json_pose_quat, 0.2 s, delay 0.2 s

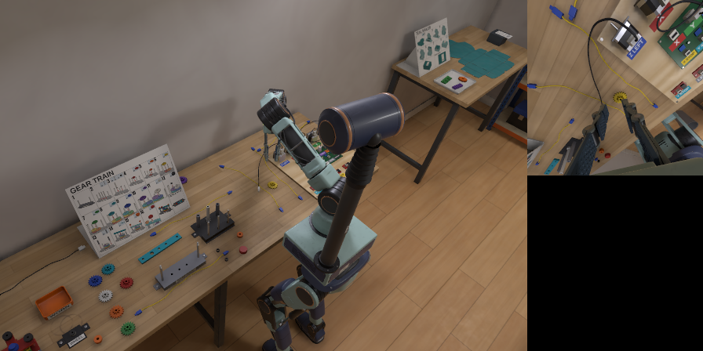R 494 -146 129, -27 20 -94, -60 -80 0, 32. Base. Camera -437 882 1384, 48 -52 -71, -66 -75 9
{"arm": {"position": [0.494, -0.146, 0.129], "rotation": [0.052, -0.935, 0.313, 0.160], "gripper": 0.032}, "base": [0.000, 0.000, 0.000]}

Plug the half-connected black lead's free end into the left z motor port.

{"arm": {"position": [0.501, -0.102, 0.110], "rotation": [0.150, -0.854, 0.377, 0.326]}}
